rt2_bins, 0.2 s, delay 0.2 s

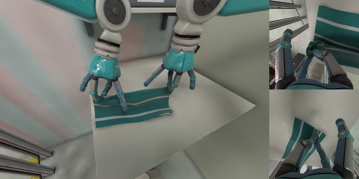R 388 -157 95, 0 -1 -100, -98 20 0, 0, tips 0 -4 124, 75 0 122, 0 9 123, -83 0 119. L 359 74 91, -27 30 -92, 82 -43 -38, 0, tips 0 3 122, 75 0 122, 0 -8 122, -85 0 118. Base. Head -6 42. Camera 160 -9 297, 74 -8 -67, -10 -99 0

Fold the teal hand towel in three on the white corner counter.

0 142 130 113 128 128 128 255 128 128 128 128 128 128 128 128 128 128 128 128 142 129 114 112 123 129 255 128 128 128 128 128 128 128 128 128 128 128 128 128 128 128 128 128
